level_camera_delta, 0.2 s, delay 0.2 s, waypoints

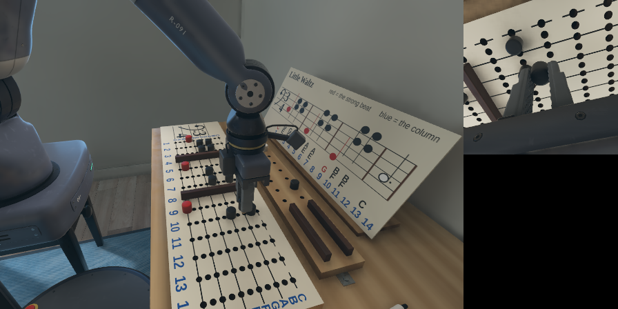R 28 319 367, 0 100 0, 27 0 -96, 20. Base. Camera 383, 1 50 86, 100 -1 0

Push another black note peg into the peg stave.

R486524483500500501480 B500500500
